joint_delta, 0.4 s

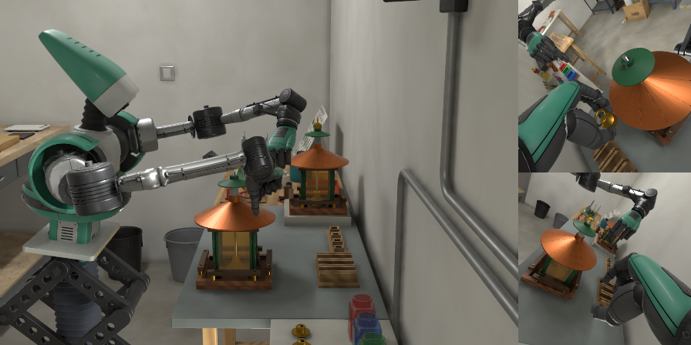R joints 113 66 -95 80 148 -81 -69, 506 -263 283, -2 34 -94, 11 94 34, 24, tips 15 20 124, 15 74 125, 6 43 74, -10 40 66, -21 39 59. L joints 105 21 -78 60 123 -92 -66, 542 25 278, 1 0 -100, 37 93 1, 20, tips 15 -28 124, 24 -63 125, 7 -63 125, -10 -42 56, -22 -42 51. Torso joints 226. Base. Camera 573 -1692 700, -4 97 -23, 100 4 -1

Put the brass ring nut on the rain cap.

R502501501501500499502501t500500500i500499500m500500500r500500500l500500500 L551503537596570434528485t501490497i498505498m500505498r500500500l500500500 T499 B500500500
